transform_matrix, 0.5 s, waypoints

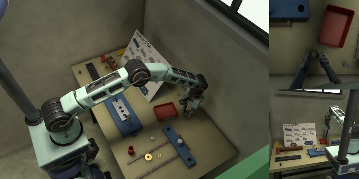R 684 -113 35, 0 0 -100, -26 97 0, 29. Base. Camera 91 -506 1099, 30 52 -80, 88 -48 2
matrix: -0.967 -0.256 0.002 0.684 -0.256 0.967 0.002 -0.113 -0.003 0.002 -1.000 0.035; gripper: 0.029
base: 0.000 0.000 0.000

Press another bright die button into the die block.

matrix: -0.967 -0.256 0.003 0.683 -0.256 0.967 0.002 -0.113 -0.003 0.001 -1.000 0.032; gripper: 0.000
